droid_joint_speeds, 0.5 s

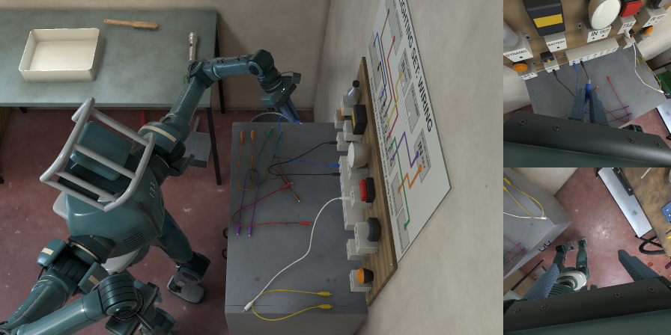R joints 160 49 -118 101 -42 110 -131, 322 -252 1339, 0 0 -100, 0 -100 0, 110. L joints 109 105 -69 113 99 -92 3, 342 498 1232, 58 -5 -81, -10 -99 -1, 10. Torso joints 453. Base. Camera 671 -365 2421, -26 46 -85, 88 47 -1

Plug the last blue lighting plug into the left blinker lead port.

[0.00, 0.01, 0.00, 0.01, 0.00, -0.01, 0.00, 0.00, -0.01, 0.17, -0.17, -0.43, -0.45, 0.14, 0.03, 1.00, 0.004, 0.000, 0.000, 0.000]
